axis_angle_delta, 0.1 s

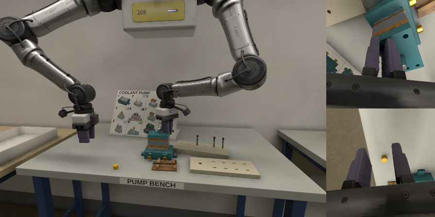R 219 -271 990, 0 0 -100, -100 -8 0, 34. L 72 34 986, 0 0 -100, 76 -65 0, 9. Base. Camera 817 111 1240, -97 -13 -21, -13 99 -1

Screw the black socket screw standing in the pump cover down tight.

right position: 0.0 0.0 0.0
left position: 0.0 0.0 0.0; rotation: 0.00 0.00 -1.00 18.5; gripper: 1.9
base: 0.0 0.0 0.0
